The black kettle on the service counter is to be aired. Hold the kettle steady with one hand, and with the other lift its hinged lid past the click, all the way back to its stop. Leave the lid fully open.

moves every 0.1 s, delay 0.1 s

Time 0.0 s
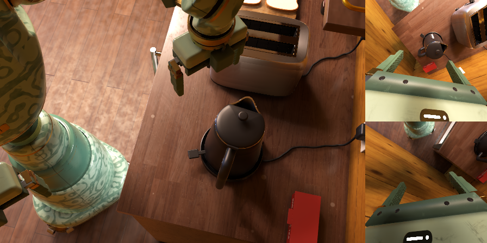C568 R427656277500600500584500554110e355603261 L507652337500600500585500553110e480588403

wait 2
L500502499499499500500
L500505497497498501500
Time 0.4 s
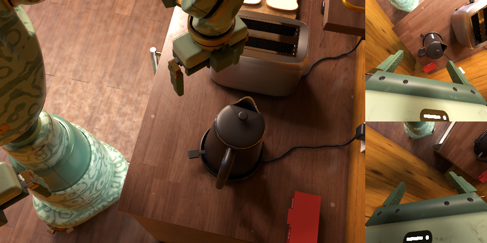C568 R427656277500600500584500554110e355603261 L507652337500600499585500553110e480588403

L500508495494497502500
L501510493491496503500e504508507
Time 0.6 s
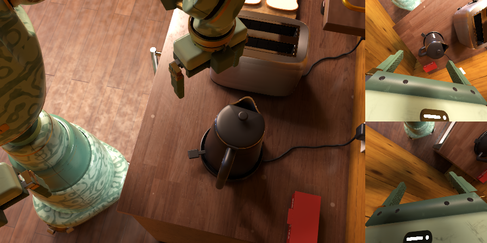C568 R427656277500600500584500554110e355603261 L507654336499600495583503555110e481590404

R499499501 L501513490489494504500e504509508
L501515488487493505500e506513510
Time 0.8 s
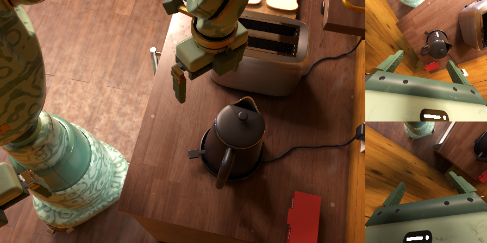C568 R427656277500600500584500554110e355603261 L507656334497599490582508557110e482590405

L501517485485492505500e508518512
L502518482483490506500e509521514
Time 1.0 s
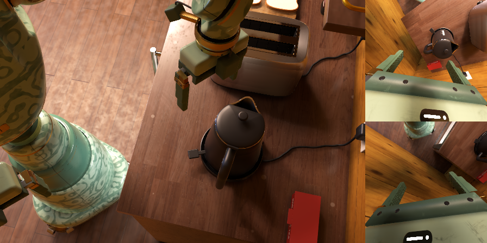C568 R427656277500600500584500554110e355603261 L507660331494598480578517560110e483593407

L503519480481489506500e509524514
L503518478479488506500e509527515
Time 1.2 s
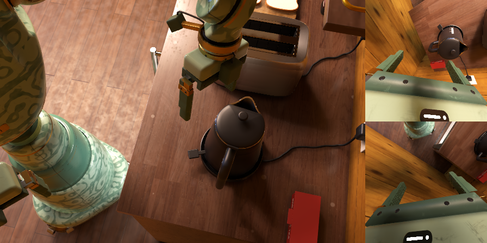C568 R427656277500600500584500554110e355603261 L508664326491593464571532563110e486599411

L503517475478487507500e509530515
L504515473476487508500e509533515
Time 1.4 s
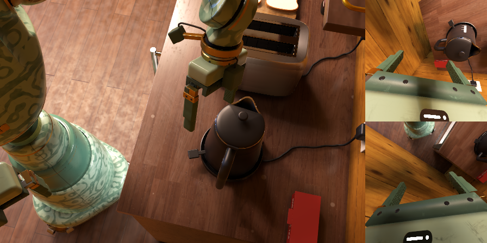C568 R427656277500600500584500554110e355603261 L508667322490588453565541563110e487602413

L504514473475486508500e508536514
L504512473473484508500e506539515
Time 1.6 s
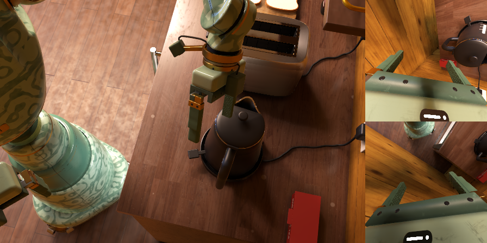C568 R427656277500600500584500554110e355603261 L509671315491574434554560559110e489613416

L504509474472483509500e505541513
L504505475472483509500e504543510
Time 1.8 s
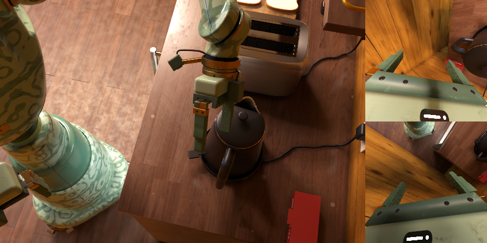C568 R427656277500600500584500554110e355603261 L509673310493564423545570554110e490617418

L504503477472482510500
L504502481472480511500
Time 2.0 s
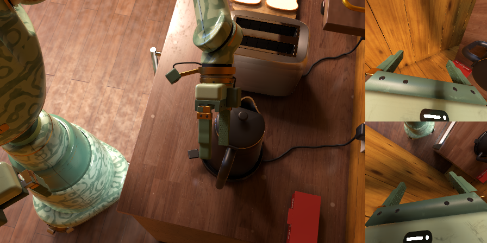C568 R427656277500600500584500554110e355603261 L510674304501542409531586541110e491630421

L505500485472479512500
L505500490472479512500
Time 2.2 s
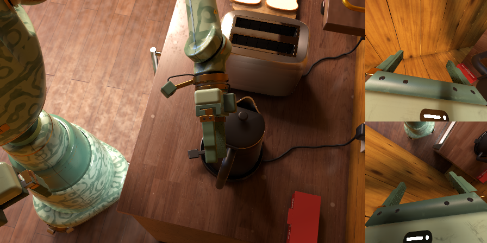C568 R427656277500600500584500554110e355603261 L511673301512524404517595526110e491639422

L505501494473478514500e495548498
L504503500474478515500e493545496
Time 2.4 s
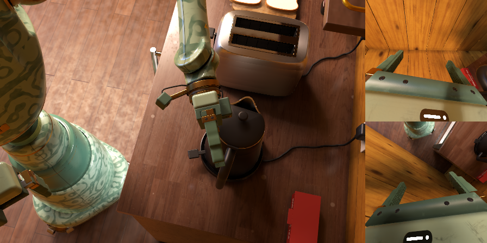C568 R427656277500600500584500554110e355603261 L512674299522511403508599513110e490645422

L503504504475478516500e491544494
L501510509477478517500e489544492
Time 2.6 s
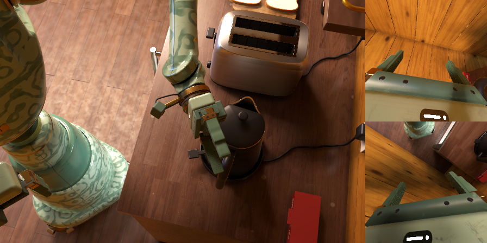C568 R427656277500600500584500554110e355603261 L513674299536497407495600495110e489654421

L500512512479478517500e488541490
L497515514481479518500e486539489
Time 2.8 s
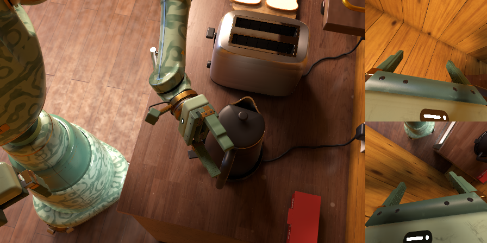C568 R427656277500600500584500554110e355603261 L513676302554487417482595474110e486667419

L494519515482479519500e485538487
L490522515483480519500e485535486
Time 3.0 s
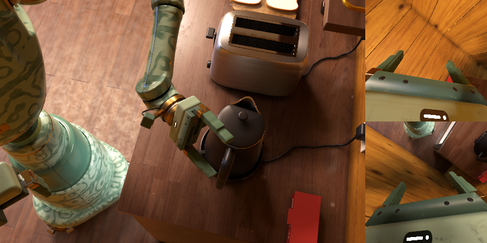C568 R427656277500600500584500554110e355603261 L513680305567486428474587459110e483674416

L487523515484482519500e484532486
L485524515486484519500e484529486
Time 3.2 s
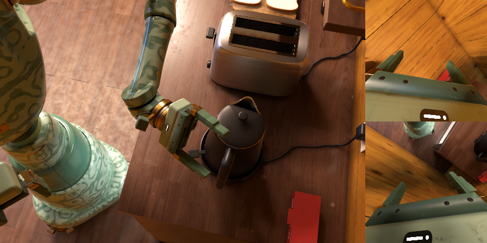C568 R427656277500600500584500554110e355603261 L510685308578488438468578445110e480681413

L483525514488485519500e484526487
L482524511490486517500e485524486
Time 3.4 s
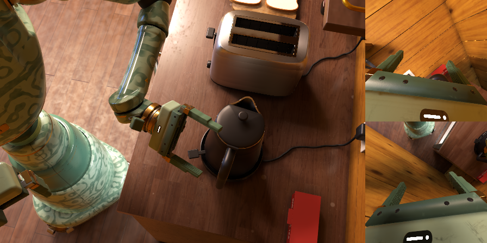C568 R427656277500600500584500554110e355603261 L508689310583493445465570438110e478684412

L482522509491488516500e486520487
L481521508492490515500e488517489
